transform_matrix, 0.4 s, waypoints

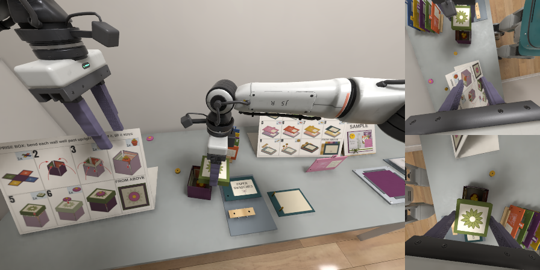R 432 5 923, -2 1 -100, 100 -1 -2, 96. L 369 260 1102, 0 0 -100, -98 -18 0, 54. Base. Camera 154 11 1313, 75 10 -65, 13 -99 0
right matrix: 0.012 1.000 -0.022 0.432 1.000 -0.012 0.006 0.005 0.005 -0.022 -1.000 0.923; gripper: 0.096
left matrix: 0.180 -0.984 0.001 0.369 -0.984 -0.180 0.001 0.260 -0.001 -0.001 -1.000 1.102; gripper: 0.054
base: 0.000 0.000 0.000

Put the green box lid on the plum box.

right matrix: 0.020 0.995 -0.100 0.438 1.000 -0.021 0.000 0.050 -0.002 -0.100 -0.995 0.897; gripper: 0.094
left matrix: 0.180 -0.984 0.000 0.369 -0.984 -0.180 0.000 0.260 0.000 0.000 -1.000 1.101
